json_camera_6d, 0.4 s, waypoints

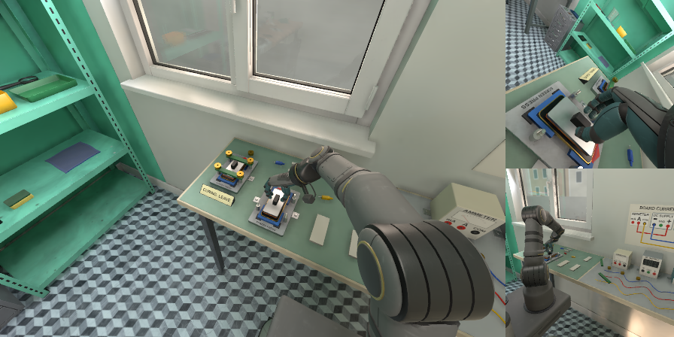R 77 92 656, 0 70 71, -91 -30 30, 27, tips 12 20 105, 18 59 105, 4 59 105. Base. Head 26 45. Camera 593, 0 -70 -71
{"arm": {"position": [0.077, 0.092, 0.656], "rotation": [-0.424, 0.645, -0.636, -0.906, -0.302, 0.297], "gripper": 0.027, "thumb": [0.012, 0.020, 0.105], "index": [0.018, 0.059, 0.105], "middle": [0.004, 0.059, 0.105]}, "base": [0.000, 0.000, 0.000], "head": [0.459, 0.794]}

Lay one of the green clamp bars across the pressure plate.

{"arm": {"position": [0.160, 0.068, 0.631], "rotation": [-0.525, 0.607, -0.596, -0.851, -0.374, 0.368], "gripper": 0.032, "thumb": [0.012, 0.018, 0.105], "index": [0.018, 0.061, 0.105], "middle": [0.004, 0.061, 0.105]}, "base": [0.000, 0.000, 0.000], "head": [0.457, 0.794]}
